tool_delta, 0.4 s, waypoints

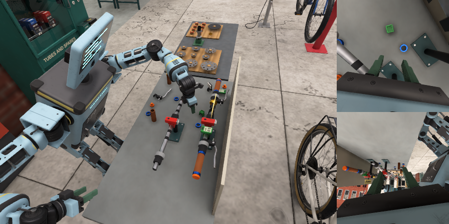R -363 757 313, 40 60 70, -92 25 31, 52. L 86 852 845, 13 99 8, 32 4 -95, 50. Base. Camera 987, -5 72 69, 100 6 0

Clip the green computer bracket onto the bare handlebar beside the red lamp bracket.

R500500500 L569472577507510451500 B500500500
